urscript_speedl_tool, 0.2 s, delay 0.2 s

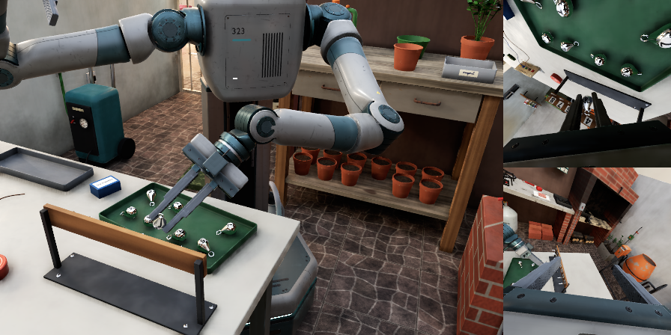R -394 106 732, 40 42 -81, -76 -34 -55, 128. L -156 468 645, -67 56 -49, 74 58 -35, 23. Camera 558, 1 48 88, 100 -2 0

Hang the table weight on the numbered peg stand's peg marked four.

speedl(in_tool([0.000, 0.000, 0.000, 0.00, 0.00, 0.00]), a=5) # right
rq_move(0) # right
speedl(in_tool([-0.032, 0.018, 0.043, -0.34, -0.24, 0.49]), a=5) # left
rq_move(254) # left
